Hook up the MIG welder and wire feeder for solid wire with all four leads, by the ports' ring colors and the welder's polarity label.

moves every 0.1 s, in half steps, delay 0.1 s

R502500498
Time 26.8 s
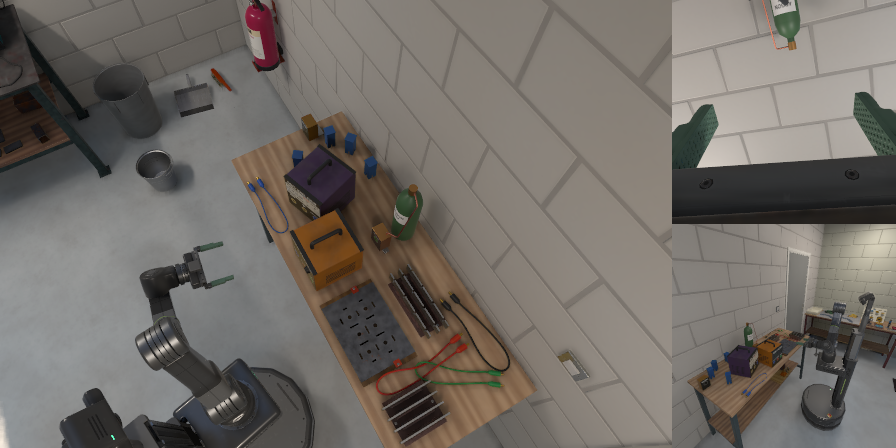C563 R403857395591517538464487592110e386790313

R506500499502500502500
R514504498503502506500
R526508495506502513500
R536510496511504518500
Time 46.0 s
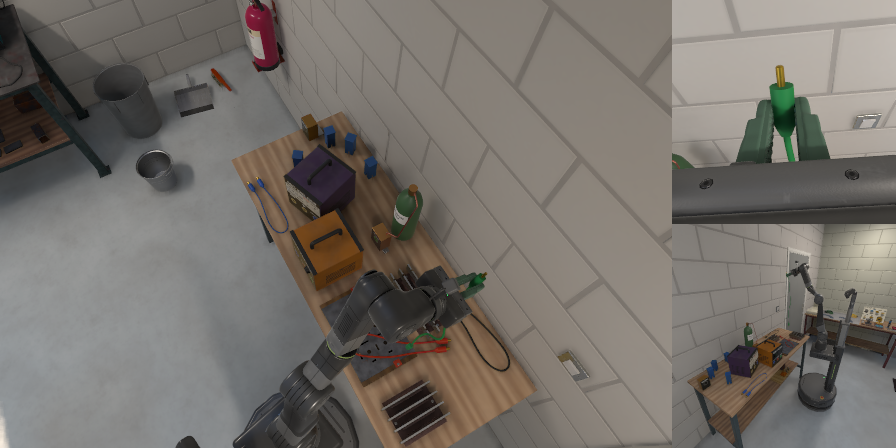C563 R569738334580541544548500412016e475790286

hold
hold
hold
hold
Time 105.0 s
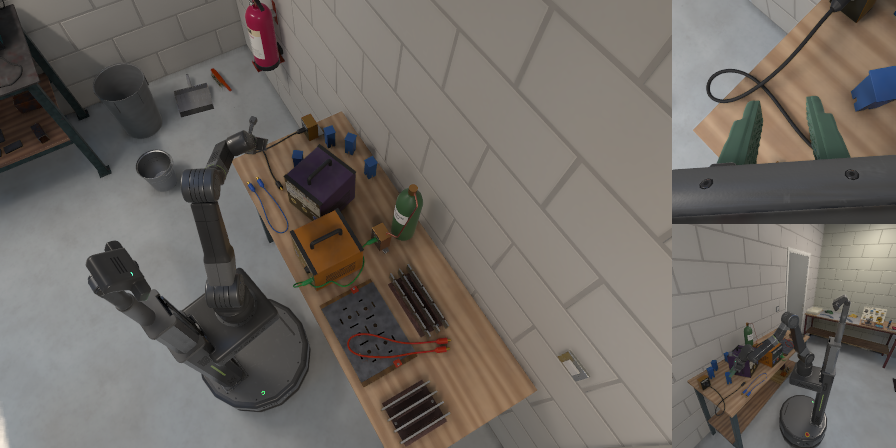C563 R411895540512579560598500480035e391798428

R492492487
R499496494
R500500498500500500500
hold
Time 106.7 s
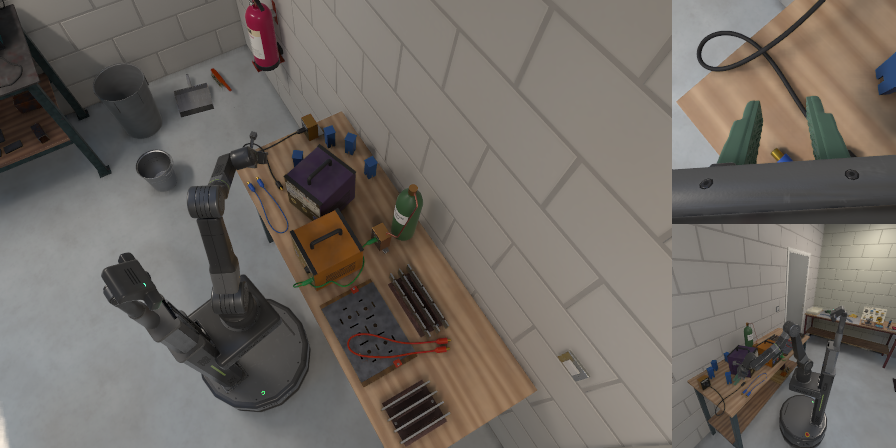C563 R409916538509580559599500485035e391817428

R502540498e500542500
R502538498e500542500
R502534498e499540496
R500526498e501538494
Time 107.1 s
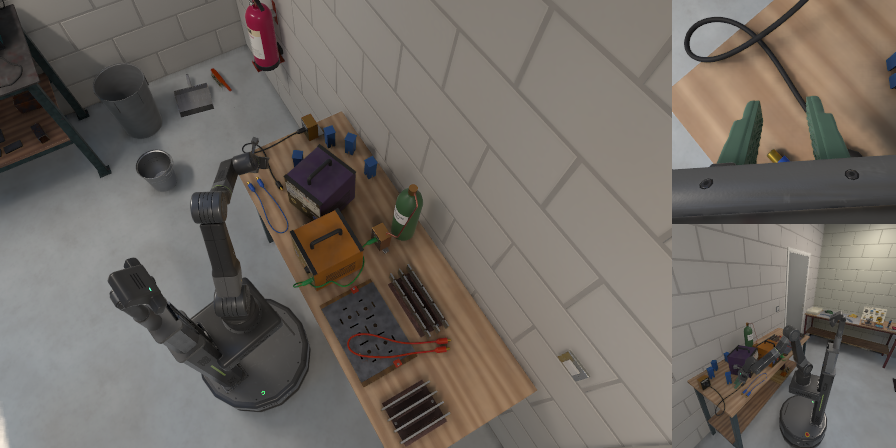C563 R409926538509580559599500485035e391828427

R500512498e499522494
hold
hold
hold
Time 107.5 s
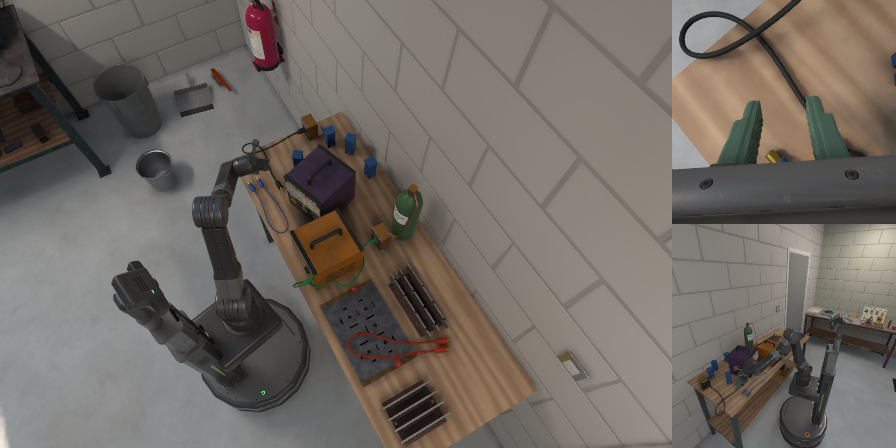C563 R409927538509580559599500485035e391831426

hold
R499502492500496500500
R496502487500490500500
R492502477500484500500
R489504470500476500500
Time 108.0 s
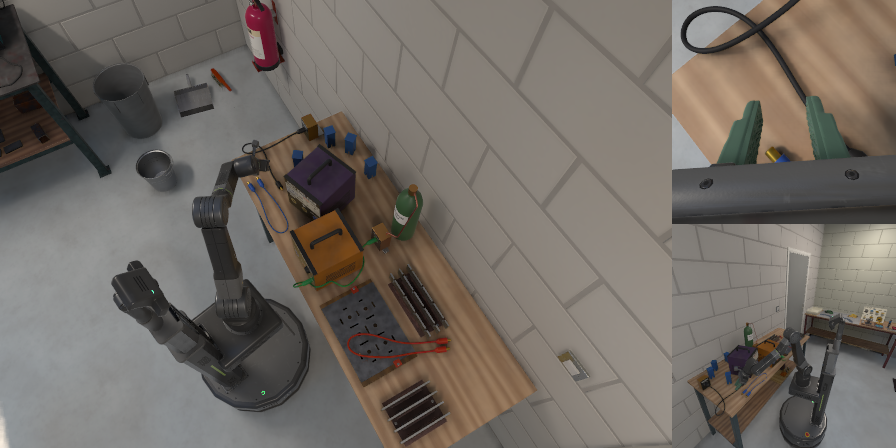C563 R409928537507580559599500488035e391831426

R485504460498468500500
R479508453498462500500
R476510445500456500500
R475510441500454500497
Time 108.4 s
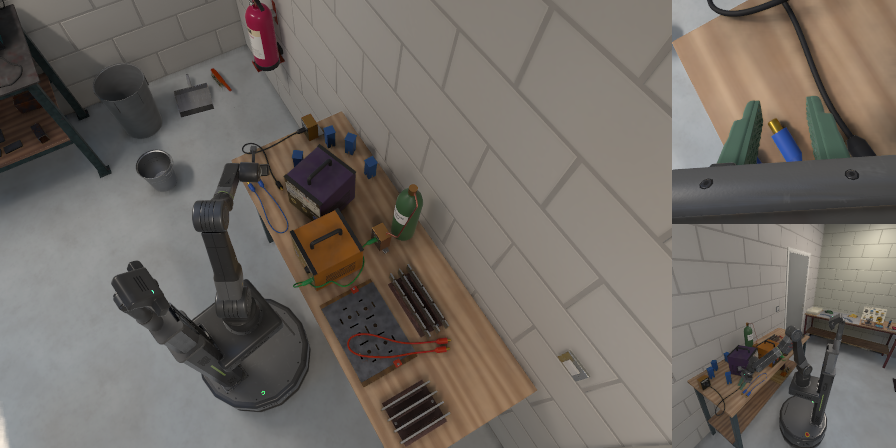C563 R405929529494581559600500510035e393828420

R476508443502454500500
R478510447502456502500
R480508455502464502500
R483506462502472502500
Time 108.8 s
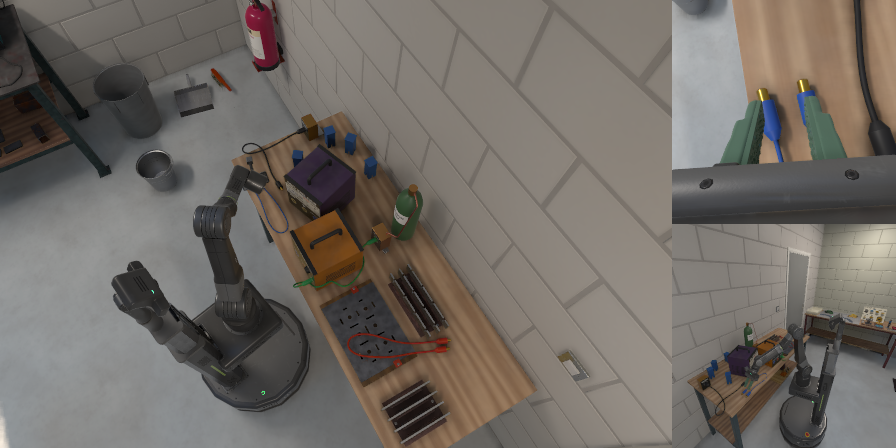C563 R400932518475580555591500541032e396827415

R489506472502480502500
R495504483500486502500
R499502492
R499500496500498500500
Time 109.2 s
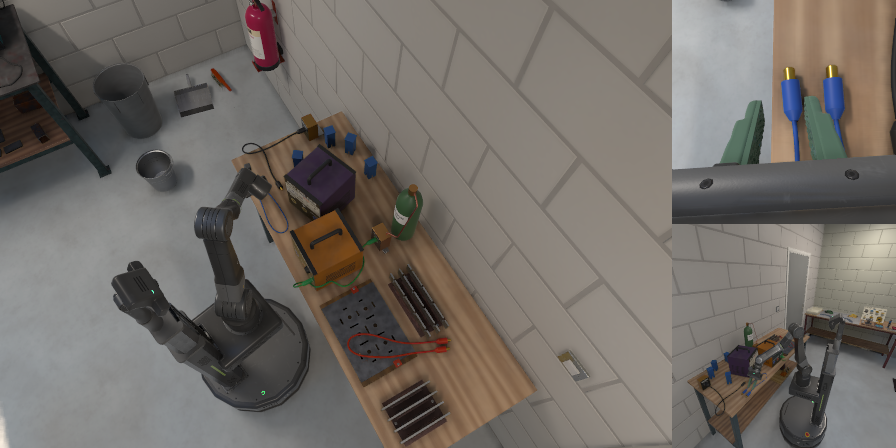C563 R398933512466579551583500555032e397826413

hold
hold
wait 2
R502500500
R502502500
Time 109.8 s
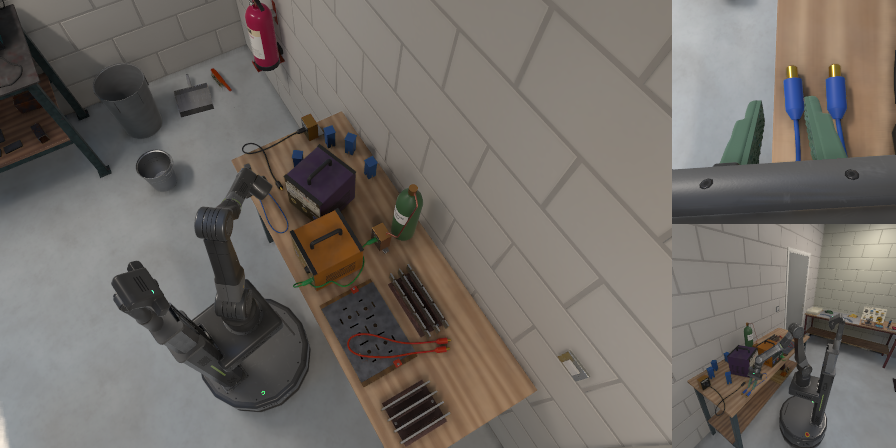C563 R398933511465579551583500556032e397826413

hold
hold
hold
R500504502
R499510506
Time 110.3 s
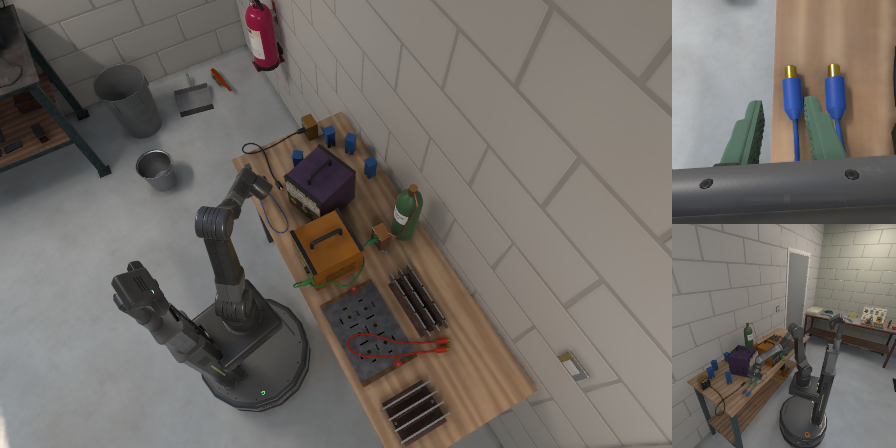C563 R398934512465579551583500556032e397826413

R498520513
R497528517
R497534517
R496534513
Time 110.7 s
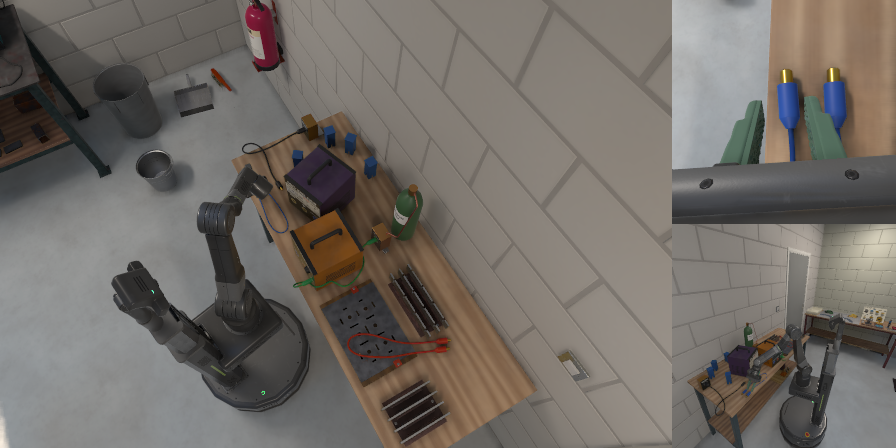C563 R397939515465579551583500556032e398828418

R497528509
R499522504
R498516500
R500510498
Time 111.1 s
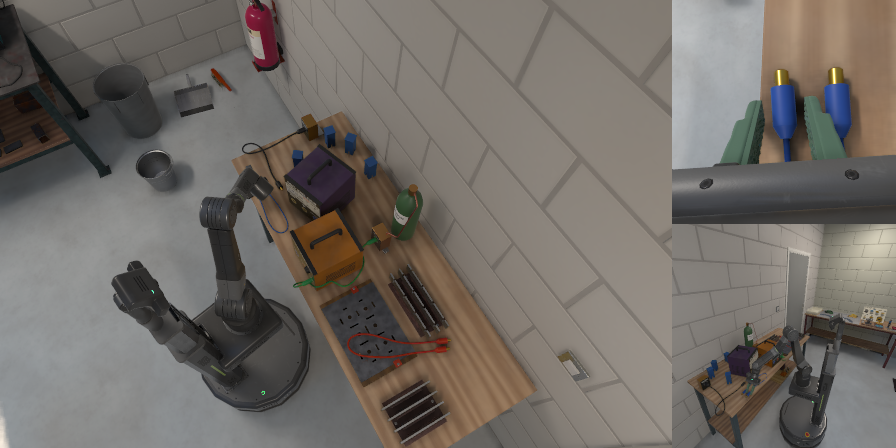C563 R397945517465579551583500556032e398830424

hold
hold
R500498498500500500468
hold
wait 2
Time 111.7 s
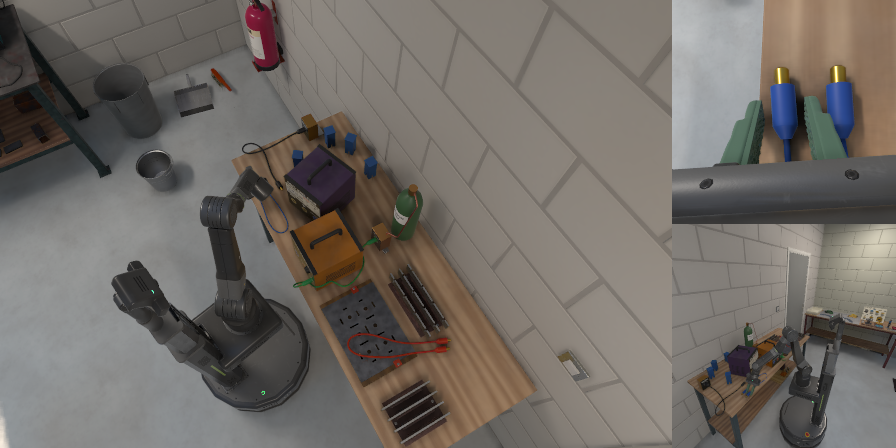C563 R397946517465579551583500556032e398831425

hold
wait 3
R500492498
R502484498
R503472493500502498500
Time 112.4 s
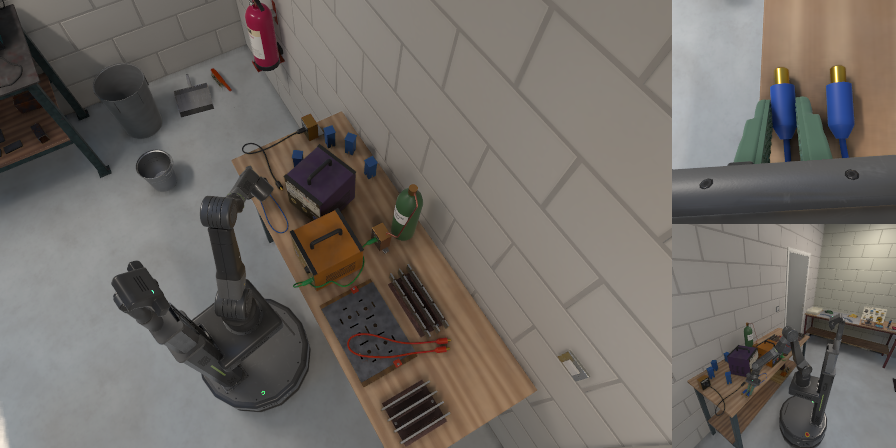C563 R397945517465579551583500556018e398831425

R504462487500504498500
R508448476499508496500
R514436465497514492500
R520426454496518491500
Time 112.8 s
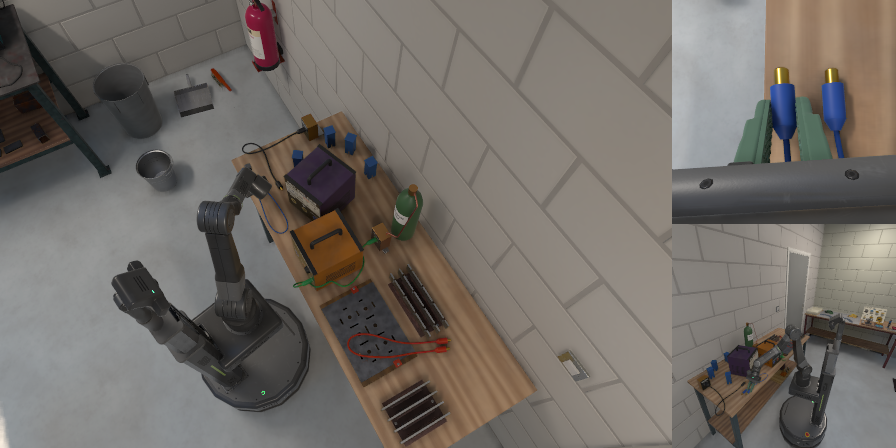C563 R398938515468580552585499553018e397828418

R525422445496522489500
R532428439496528489500
R536436439496534489500
R539446442500536488500
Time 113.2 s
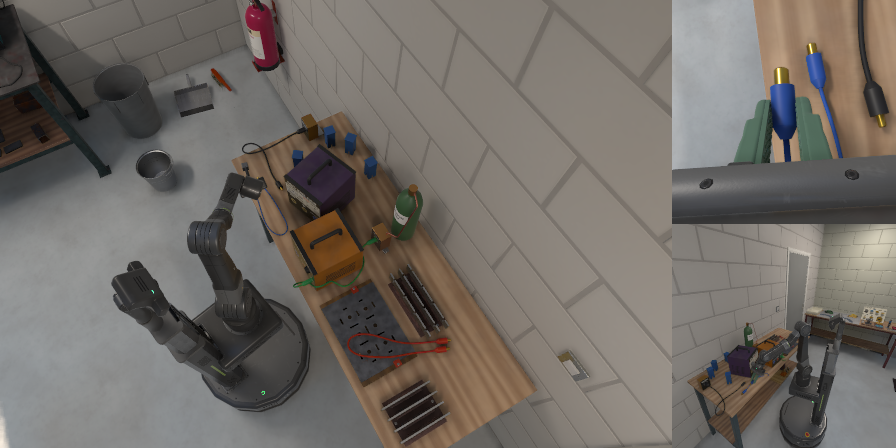C563 R403922504483583553592494539018e394822397

R540456448502538487500
R543468454503542485500
R544476460505544485500
R544480462505544483500
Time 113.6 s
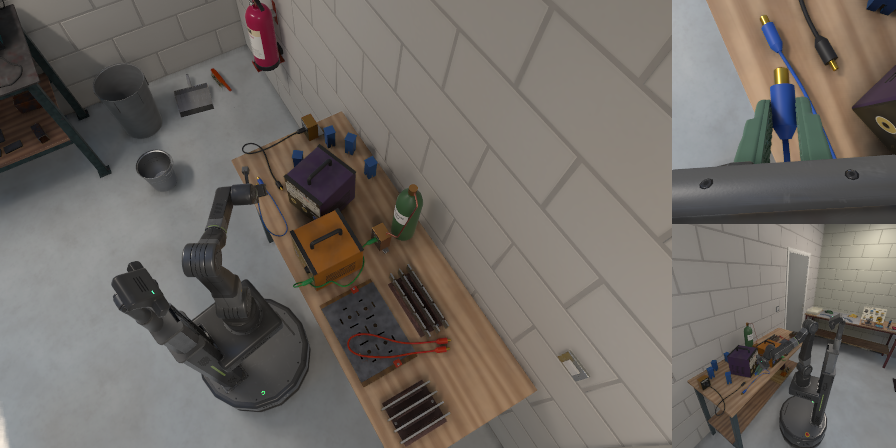C563 R411912492507583555598484512018e393821379

R546482461505544481500
R550490461505542481500
R556500460505540481500
R562516461506536479500
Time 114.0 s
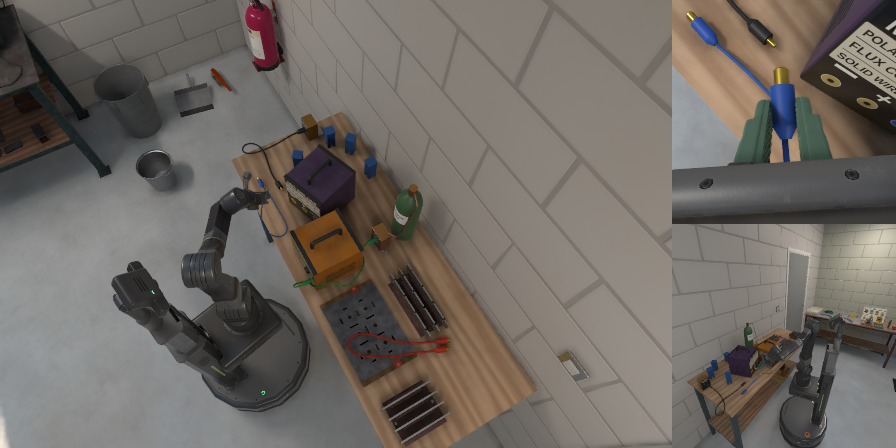C563 R421909484534578552594472480018e394822373

R569530463508532476500
R571542467508526474500
R570548469508522474500
R560548473508516478500
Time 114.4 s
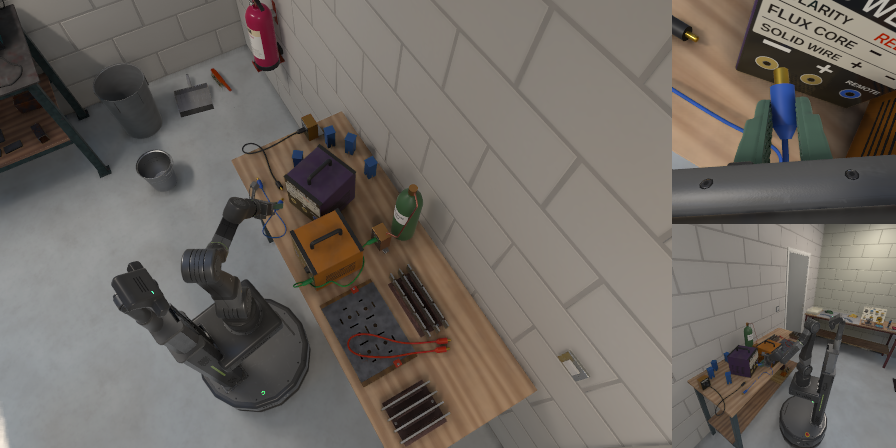C563 R435915476558568544581459458018e393821378

R549542479507510482500
R534530486506506487500
R523518492503504491500
R511506496501502496500
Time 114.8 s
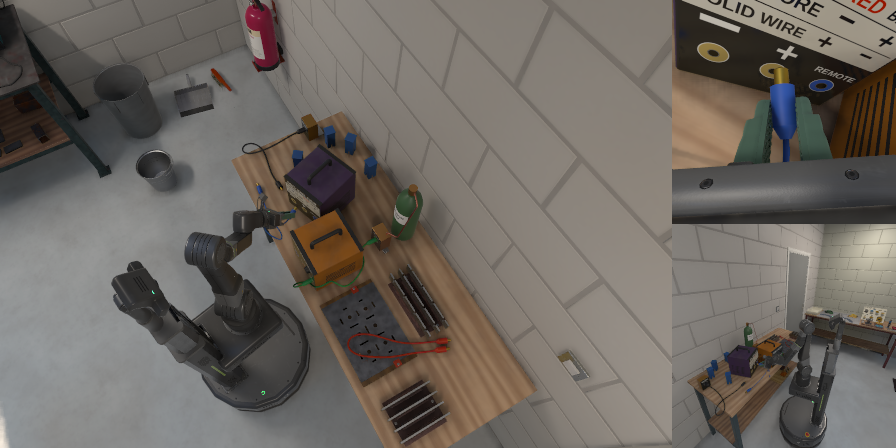C563 R446924472571557541570451449018e395822390

hold
hold
R498500500
R500500500
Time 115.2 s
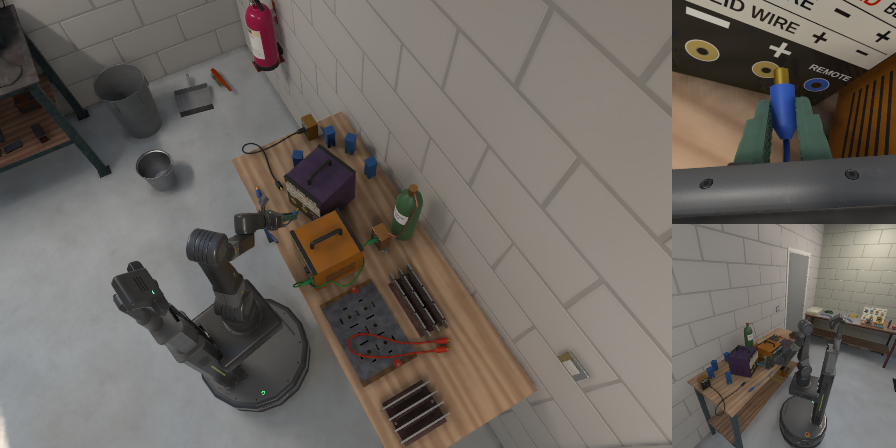C563 R448925471572556541569450448018e395822391

R508504497498502498500
R515508491493506495500
R524516488486512492500
R533522482480516491500
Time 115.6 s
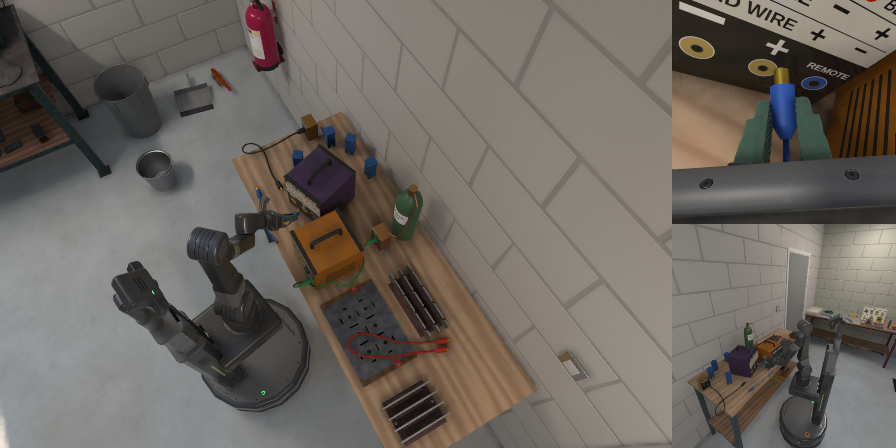C563 R449926470574556538567447447018e396822393

R541526479478516492500
R543528478476518492500
R537526481479516494500
R530520485483514495500
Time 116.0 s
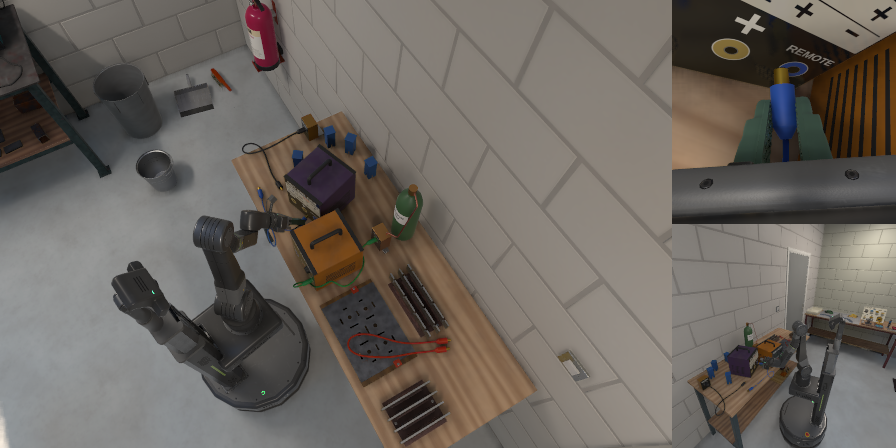C563 R457931466581555521557436449018e399824405

R520512488487508496500
R513504496493504497500
R509500503
R507500507
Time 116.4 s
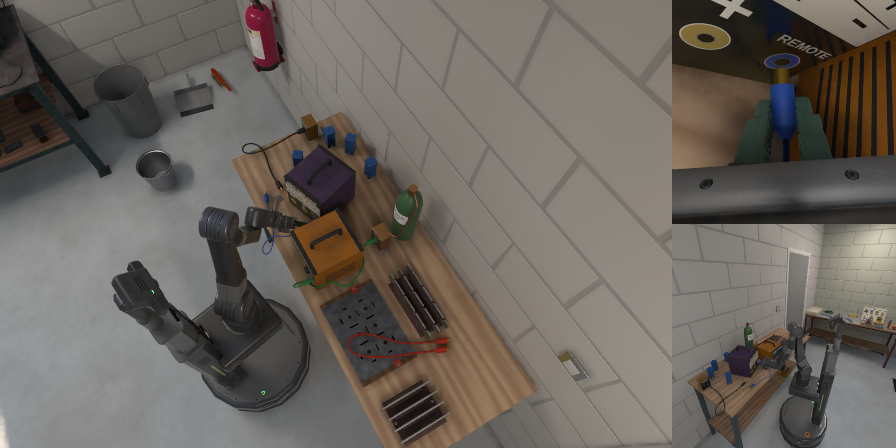C563 R462934465583554510552429452018e401826412

R510500508
R512498510
R513498514
R513500516
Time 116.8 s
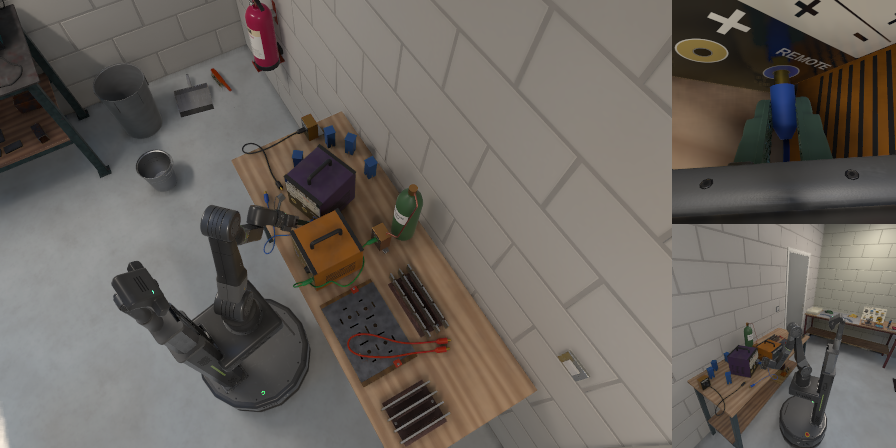C563 R464934467583554509552429452018e402827414

R515498518502498500500
R515498518502496500500
R515498518
R513498516504496497500
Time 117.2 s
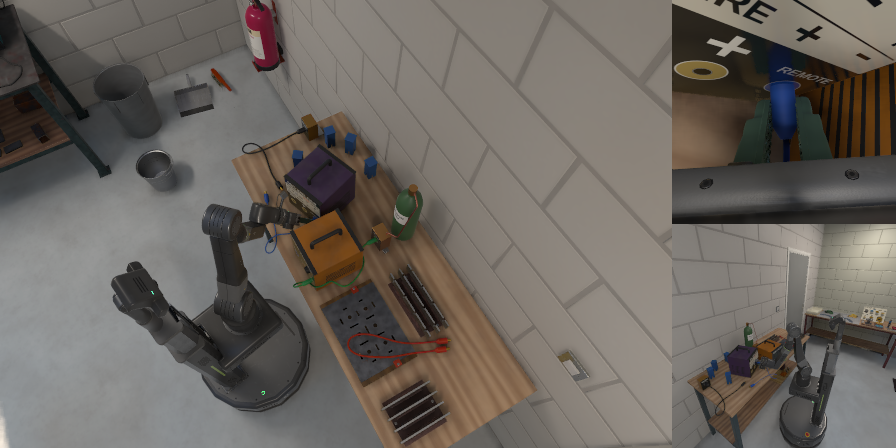C563 R466934468583555509552429452018e403827415

R513498518
hold
hold
R506498509
R500500502504496497515
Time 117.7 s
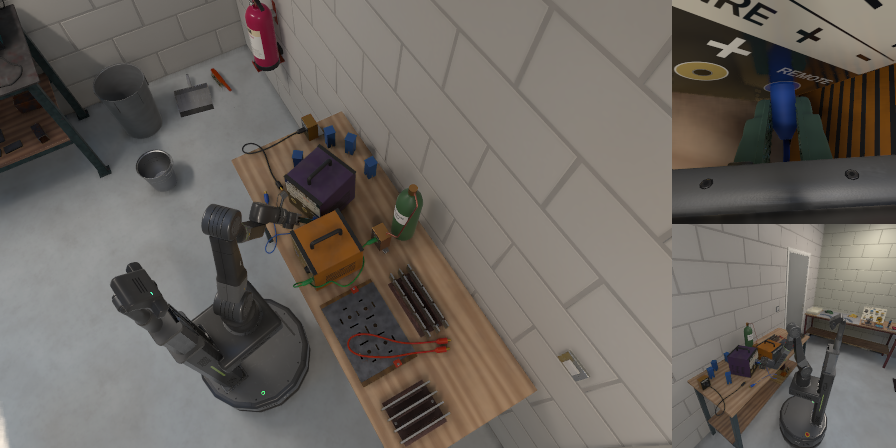C563 R466934468583555508552429452018e403827416

R500500500
hold
hold
R498496498
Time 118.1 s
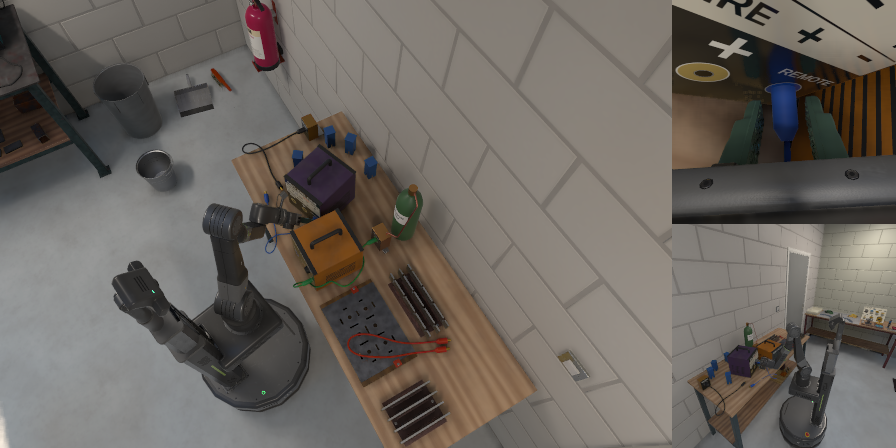C563 R466935469583554510552429452033e403827415

R496494499
R492490499
R484484499500498502500
R478480500501498504500
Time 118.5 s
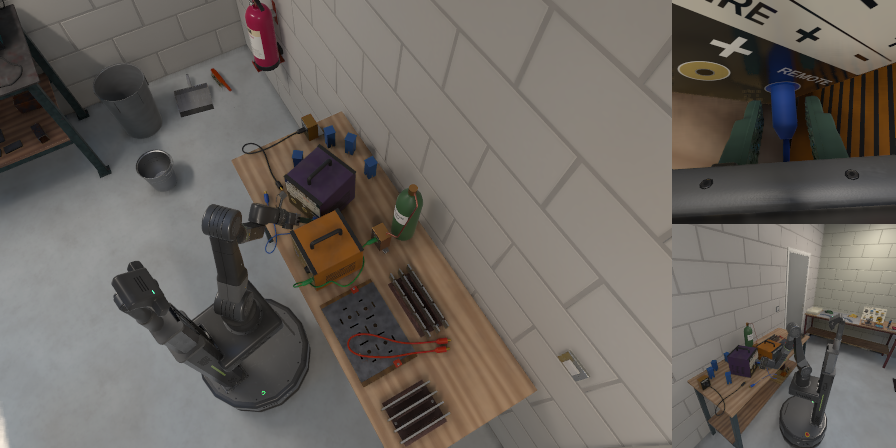C563 R465934469583554511552429452033e402827414

R472480503504494509500
R469480508505492515500
R465482510504490524500
R464486515503486530500
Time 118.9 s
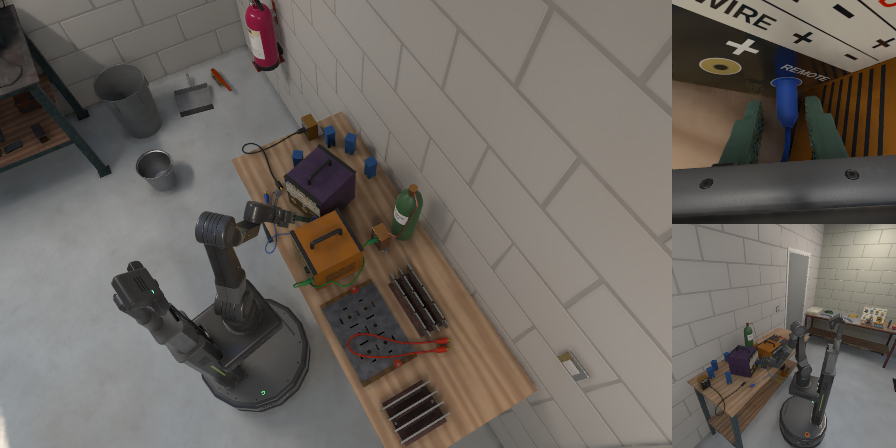C563 R459929469579559515558434453033e399824406

R461492519504482534500
R460496525504480536500
R456498528506476533500
R452498529506472532500
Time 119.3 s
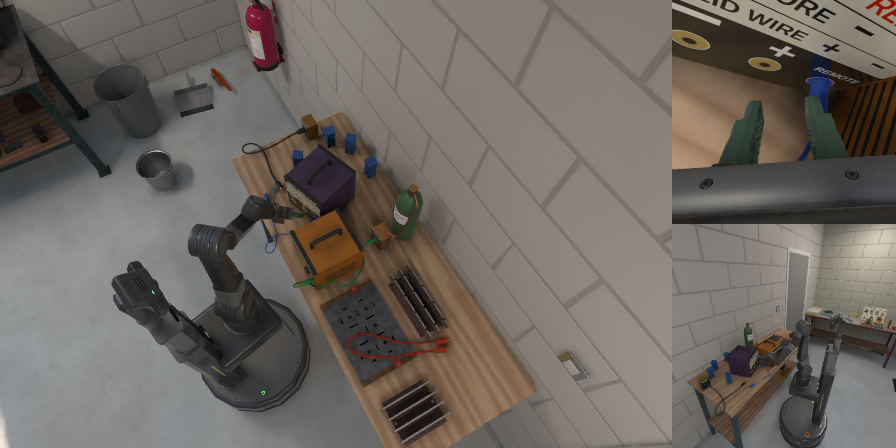C563 R451928474560576525578452460033e396822395

R446500528505470530500
R442502531505466528500
R441504533506464523500
R439506535508464523500
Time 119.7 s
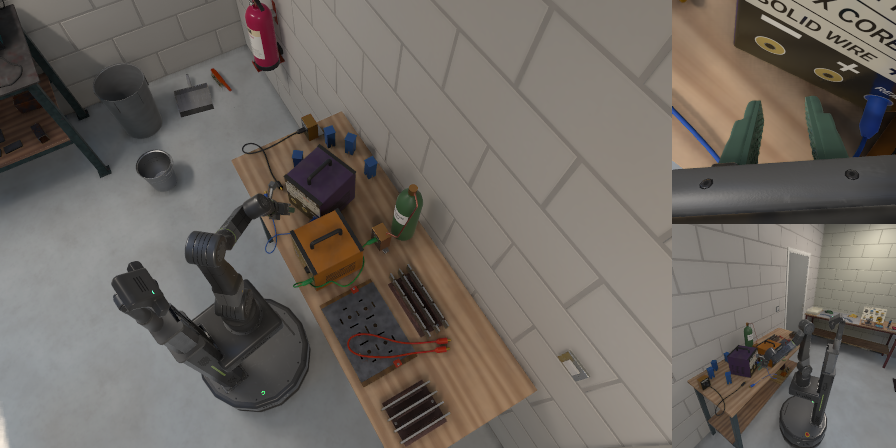C563 R438928481532585541595474481033e394822389

R438508539510466521500
R437512544511466518500
R439514547513468518500
R443516547515472518500
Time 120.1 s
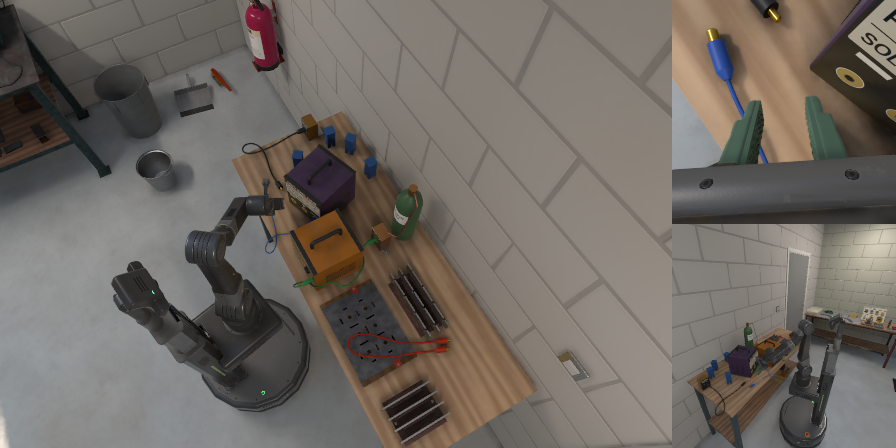C563 R426929489511585551599487501033e395822391

R452514541515476516500
R461512533513480514500
R474508525510486510500
R482504515505492507500
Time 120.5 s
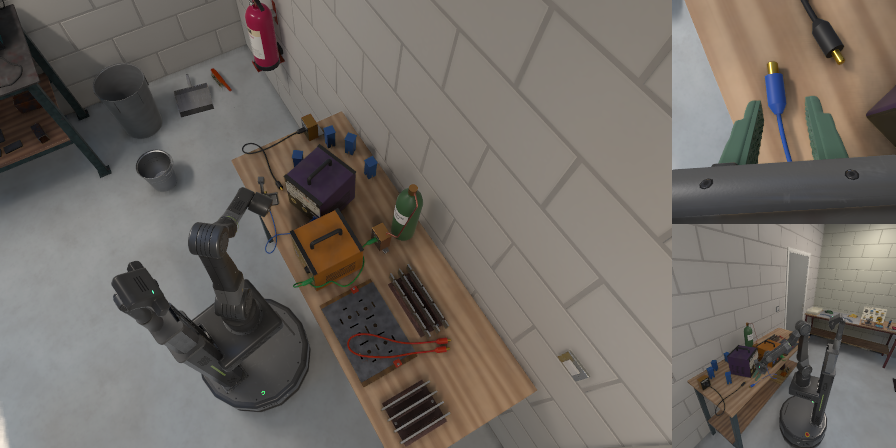C563 R416932498492579560598497518033e396823398

R491502506503496506500
R496500501
hold
hold
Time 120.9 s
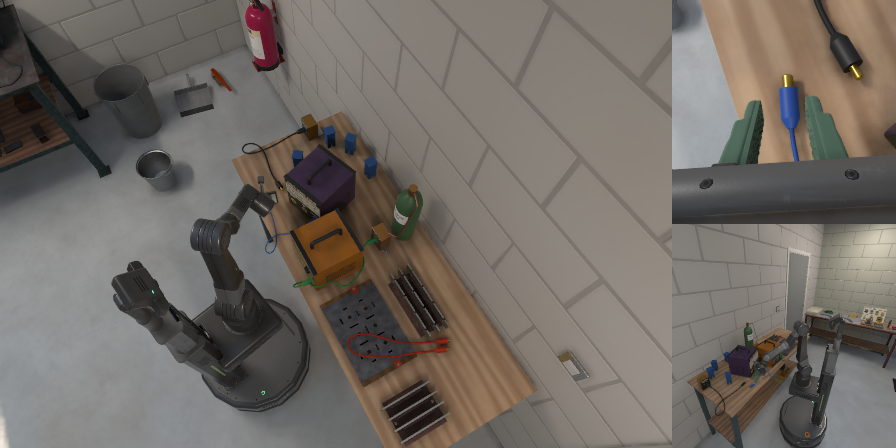C563 R413933500486577562598500521033e397823401

R502506502
R503514504498500498500
R501522508
R500528510498500498500
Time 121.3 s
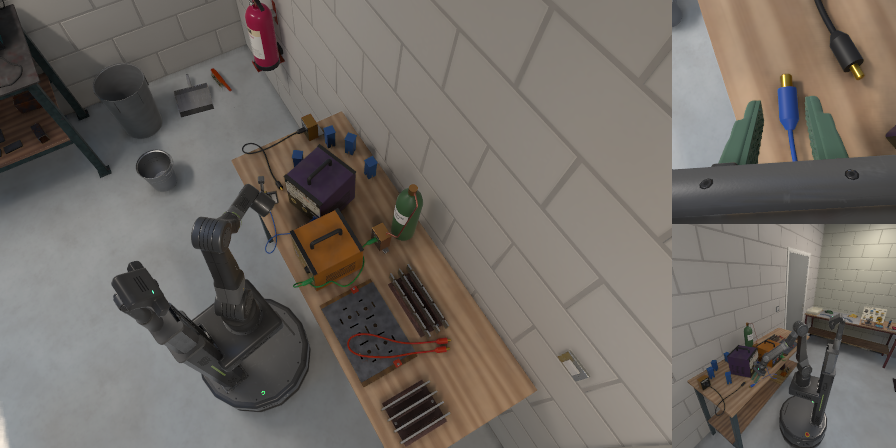C563 R414936501487578561598500521033e397824404

R502536510
R501536508498500500500
R501530506498500500500
R501522504
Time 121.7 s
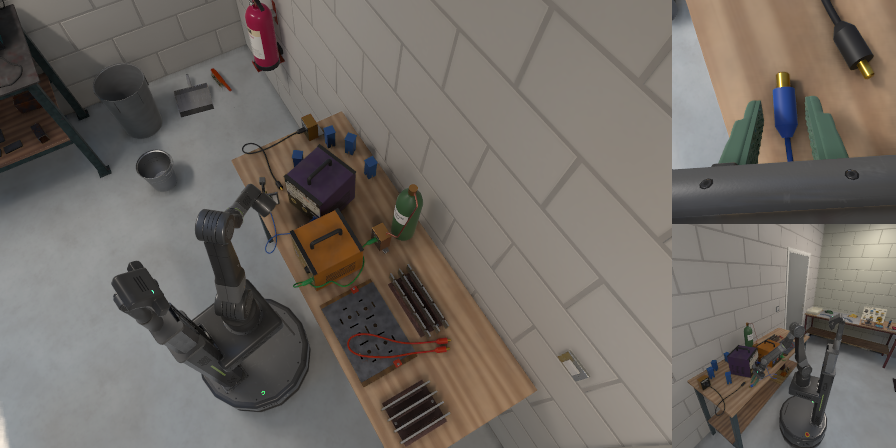C563 R414943503487579560598500521033e398825410

R500516500
R500508498
R500504498
hold
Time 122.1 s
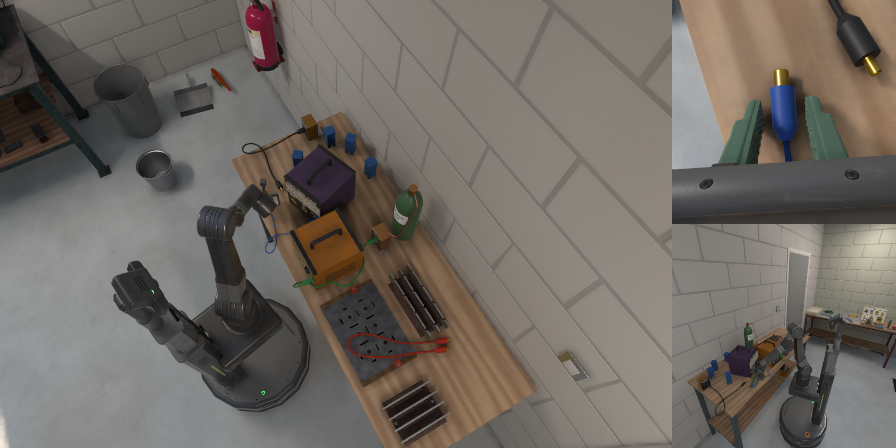C563 R414946504487579560598500521033e399826414

hold
R500498498500500500467
hold
hold
hold
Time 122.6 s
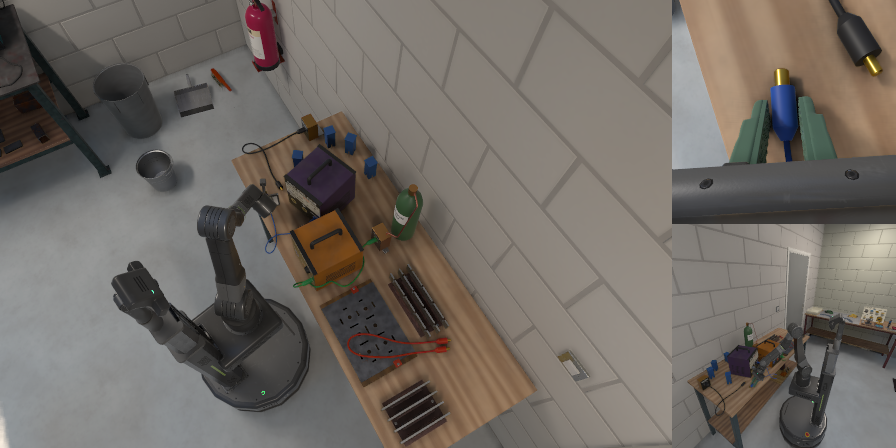C563 R414946504487579560598500521018e399826414

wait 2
R500494500
R500486498
R499472496
R497460492500502500500
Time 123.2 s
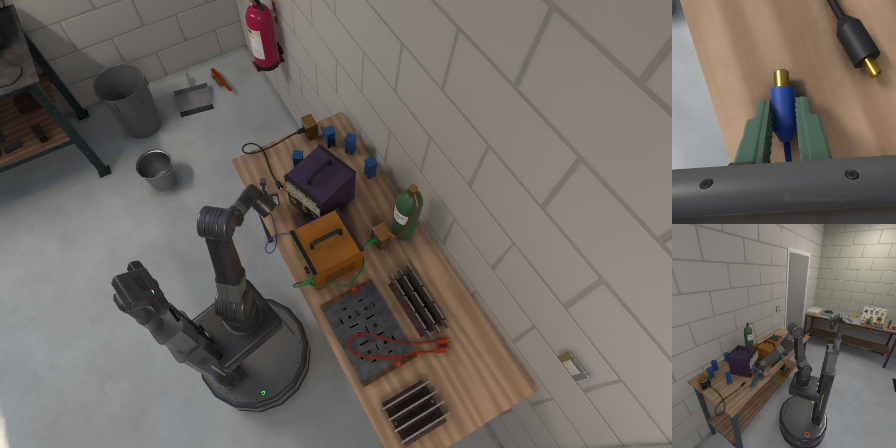C563 R414945504487579560598500521018e399826413

R491444485500504498500
R486432476499506496500
R482418469499508496500
R477410461499510496500
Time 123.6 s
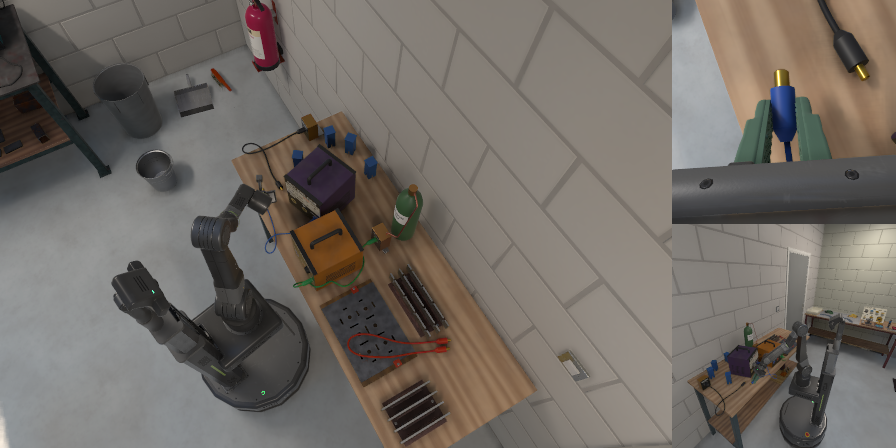C563 R412931500490579560598498518016e395822396

R474406454499512496500
R471404452499514494500
R475414452499516494500
R484426454501518492500
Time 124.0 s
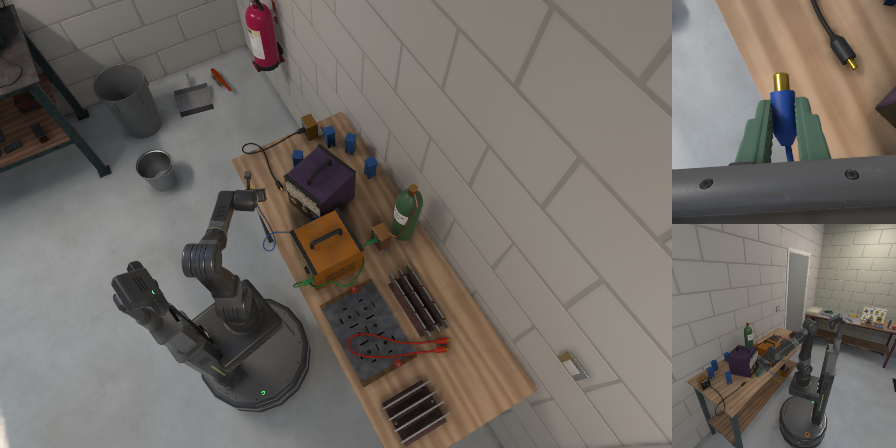C563 R407914492498580560599495511017e393821378

R494444456501522492500
R503462457500528490500
R513482457501534486500
R521496460503538483500
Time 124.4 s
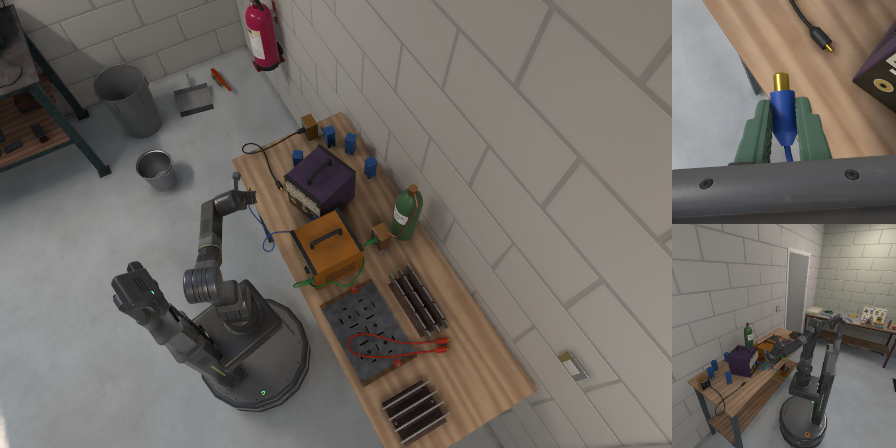C563 R405901482513580559599488494018e397823361

R528508461501540482500
R531512458498540480500
R533514456494542479500
R532516454493542481500
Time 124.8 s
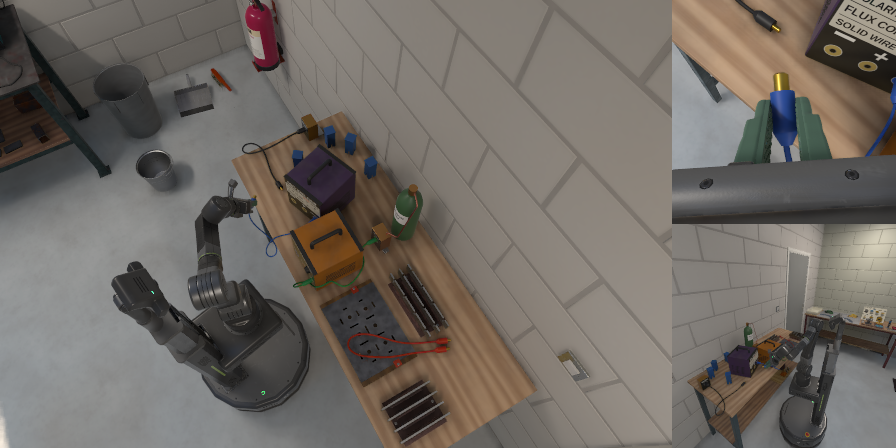C563 R410902473540576552591475467018e400824359

R532520450492540479500
R532524441494540477500
R533530433493538475500
R536536427491536473500
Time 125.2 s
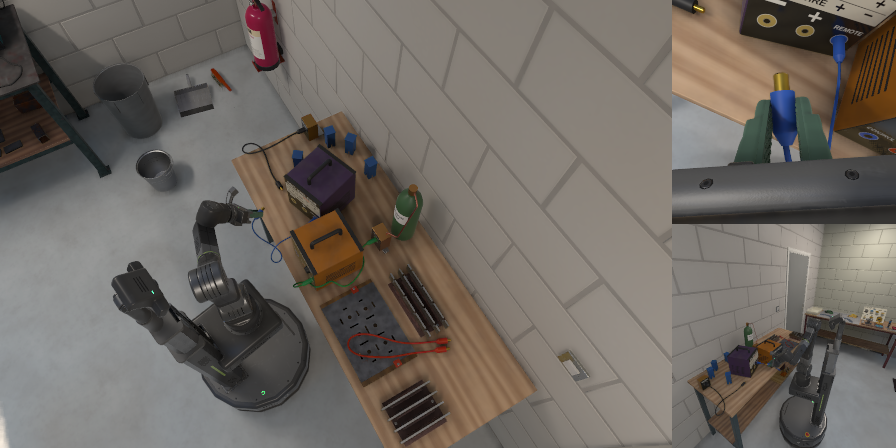C563 R417906462564569533572460443018e400823365

R539538420491532471500
R542540413490530469500
R547540408487530472500
R551536408486532478500
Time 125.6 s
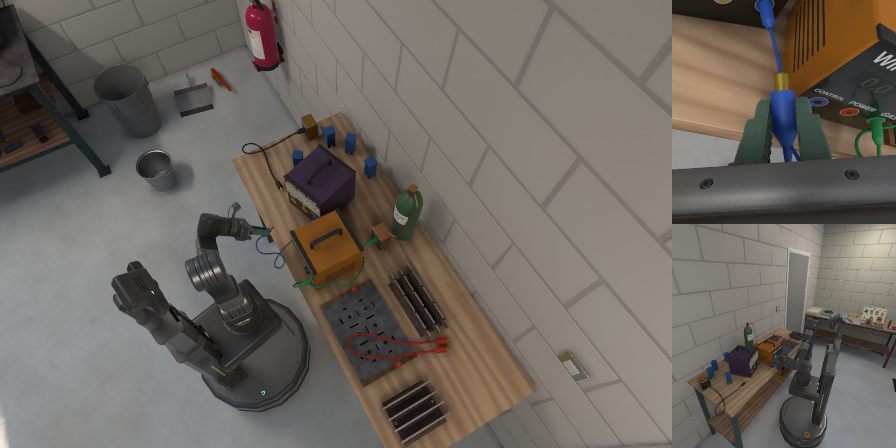C563 R425914445583554511546443432018e397822374

R553530411485530484500
R552524418486528488500
R549518430487524494500
R541512444489518498500
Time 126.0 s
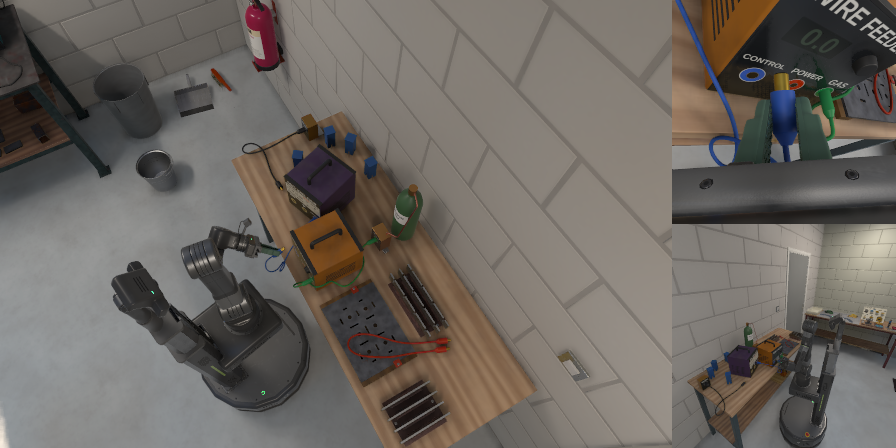C563 R437921424590541485521430431018e392821384

R530508460494512499500
R518506474496508499500
R508502488
hold
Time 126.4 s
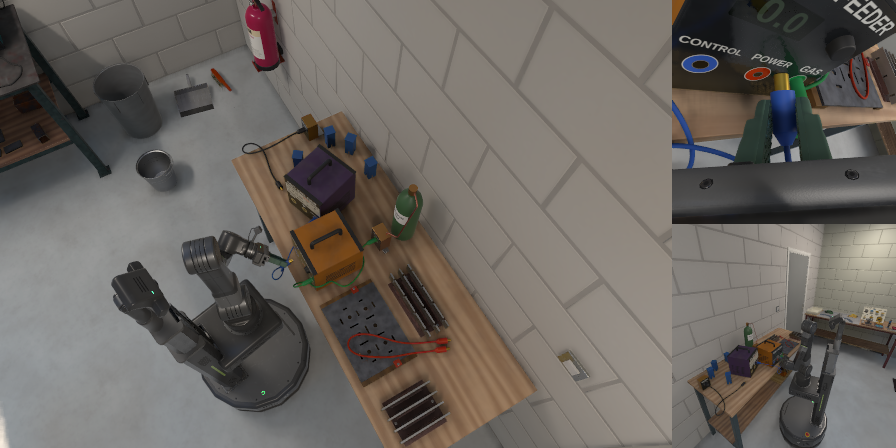C563 R443923417589540476514427433018e392821385

hold
hold
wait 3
R500500502
hold
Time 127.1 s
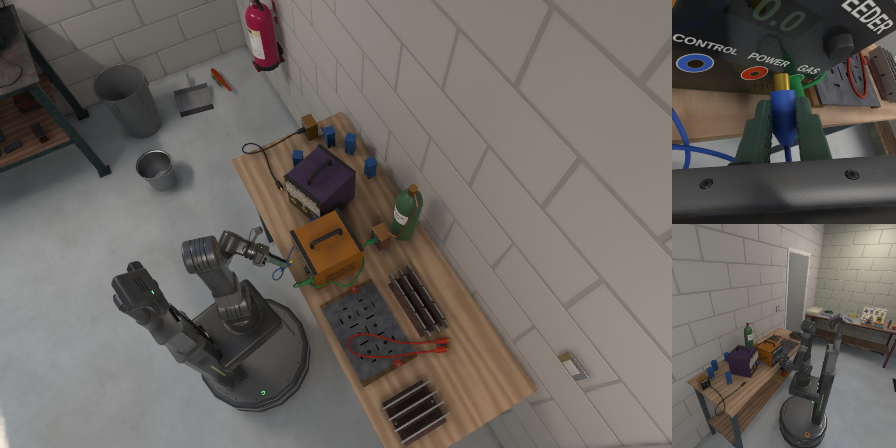C563 R443923417588540475514427433018e392821385

hold
R502500500
R502502500
R501506506499500504500
R500514514500498510500
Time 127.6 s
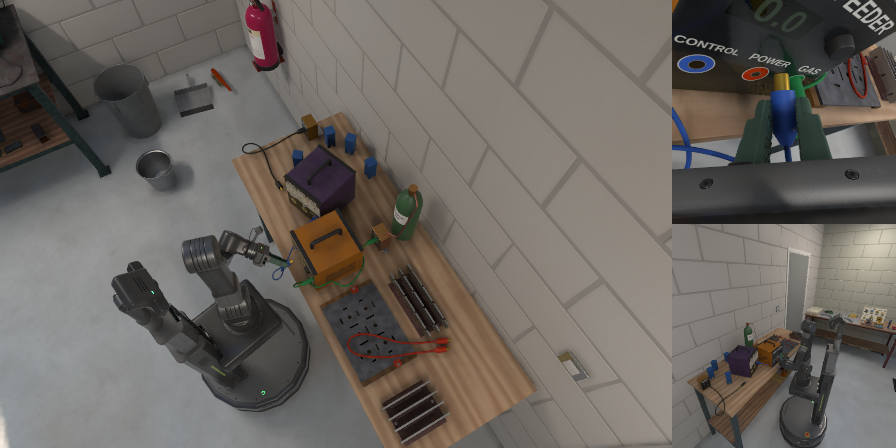C563 R443923417588540475514427433018e392821386

R501524526503496518500
R502534534504496522500
R501538538503494526500
R501538538503494526500
